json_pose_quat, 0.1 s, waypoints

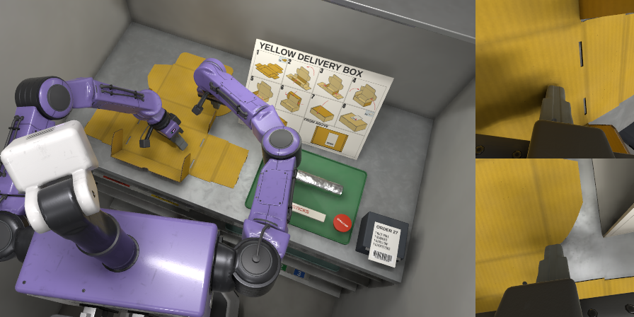R 639 -80 71, 18 -5 -98, -24 -97 1, 0. L 497 16 17, -11 -46 -88, -53 -72 44, 0. Base. Camera -74 -209 1186, 42 3 -91, 13 -99 3
{"right": {"position": [0.639, -0.080, 0.071], "rotation": [0.014, 0.988, -0.120, 0.094], "gripper": 0.000}, "left": {"position": [0.497, 0.016, 0.017], "rotation": [0.242, 0.928, -0.282, 0.012], "gripper": 0.000}, "base": [0.000, 0.000, 0.000]}

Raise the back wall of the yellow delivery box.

{"right": {"position": [0.647, -0.083, 0.050], "rotation": [0.014, 0.988, -0.119, 0.102]}, "left": {"position": [0.497, 0.016, 0.008], "rotation": [0.233, 0.931, -0.280, 0.012]}}
